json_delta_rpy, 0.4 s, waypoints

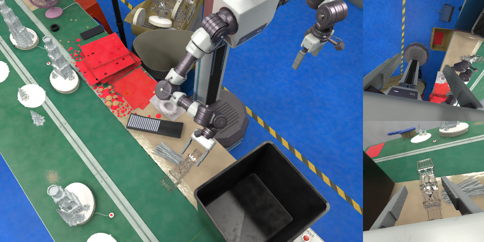R 381 -563 133, 17 -83 -53, -98 -20 0, 83. L 442 -52 546, 0 0 -100, 0 -100 0, 104. Camera 772 -922 1436, -39 30 -87, 60 80 1

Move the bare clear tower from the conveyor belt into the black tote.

{"right": {"position": {"x": -18.5, "y": 31.7, "z": -17.9}, "rotation": {"roll": 6.5, "pitch": 1.4, "yaw": -0.3}}, "left": {"position": {"x": 0.3, "y": -0.1, "z": -0.2}, "rotation": {"roll": 0.0, "pitch": -0.1, "yaw": 0.0}}}
